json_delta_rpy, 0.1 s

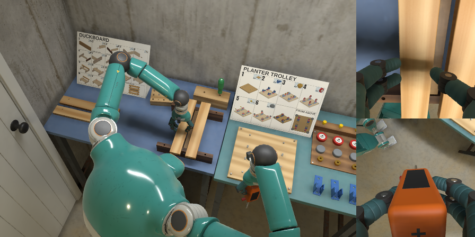R 257 -300 392, 3 0 -100, 89 -46 2, 35, tips 0 -25 144, 12 27 146, -12 28 146. L 390 191 107, 0 0 -100, 50 -86 0, 37, tips 0 28 146, 12 -27 147, -12 -27 147. Base. Camera -256 -487 1483, 40 43 -81, 73 -69 -1

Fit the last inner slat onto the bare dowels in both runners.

{"right": {"grip": 0.16}, "left": {"position": {"x": -9.7, "y": -5.6, "z": 0.2}, "grip": 0.21, "thumb": {"thumb_x": 0.0, "thumb_y": 3.5, "thumb_z": -0.9}, "index": {"index_x": 0.0, "index_y": -4.6, "index_z": -1.0}, "middle": {"middle_x": 0.0, "middle_y": -4.6, "middle_z": -1.0}}}
